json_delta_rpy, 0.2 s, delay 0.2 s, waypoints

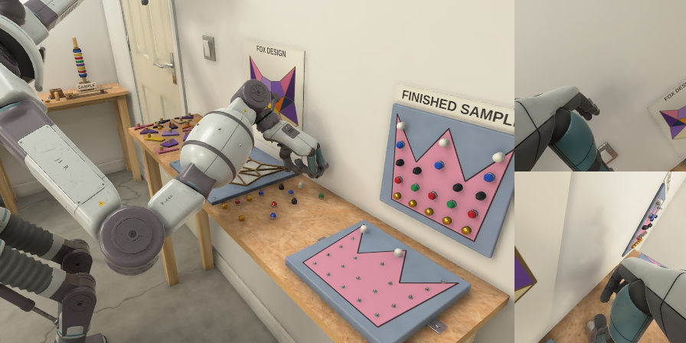R 747 -423 883, 21 3 -98, 42 -91 6, 12, tips 24 35 134, 26 80 135, 9 54 93. L 561 94 1345, 36 3 -93, -93 1 -36, 119, tips 22 14 152, 30 -130 154, 6 -130 154. Base. Camera 249 -1147 1346, 39 80 -46, 89 -45 -3

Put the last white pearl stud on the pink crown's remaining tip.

{"right": {"position": {"x": -5.3, "y": 2.5, "z": -0.4}, "rotation": {"roll": 0.2, "pitch": 2.7, "yaw": 2.5}, "grip": 0.11, "thumb": {"thumb_x": -0.1, "thumb_y": -0.9, "thumb_z": -1.5}, "index": {"index_x": 0.4, "index_y": -4.0, "index_z": -1.5}, "middle": {"middle_x": 0.0, "middle_y": 0.1, "middle_z": -1.5}}, "left": {"position": {"x": 0.5, "y": 0.0, "z": -0.5}, "rotation": {"roll": 0.2, "pitch": 0.8, "yaw": 0.0}}, "base": {"forward": -0.1, "left": 0.2, "turn_left": 0.0}}
